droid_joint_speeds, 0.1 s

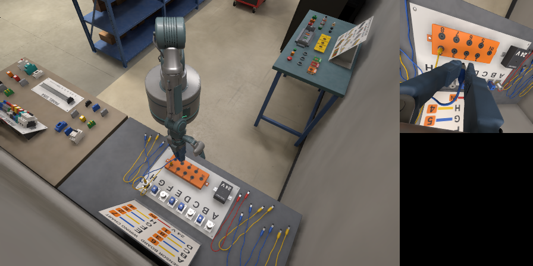R joints 9 32 130 43 8 -3, 482 -48 179, 21 6 -98, 73 66 20, 11. Torso joints 400. Base. Camera 1019 -147 1254, -52 18 -84, 25 97 5

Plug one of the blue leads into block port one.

[-0.58, 0.26, -0.14, 0.64, -0.70, -0.32, 1.00, 0.000, 0.000, 0.000, 0.00]
